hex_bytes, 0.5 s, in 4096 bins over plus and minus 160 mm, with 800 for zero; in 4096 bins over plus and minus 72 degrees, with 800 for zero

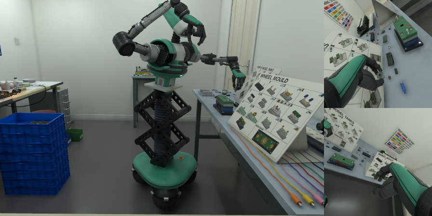R 167 -39 1137, 1 100 0, 97 -1 -25, 24, tips 15 27 125, 23 66 126, 6 67 125, -10 40 66, -21 39 59. L 538 254 1522, 1 100 0, -27 0 96, 18, tips 15 -29 125, 24 -63 126, 6 -61 125, -11 -43 56, -22 -42 51. Base. Camera 1164, 0 26 97, 100 -2 0

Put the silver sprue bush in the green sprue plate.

800800800800800800C04800800800800800800800800800800800800800800800C6640E7667FA802800F68800800800800800800800800800800800800800800800800800800
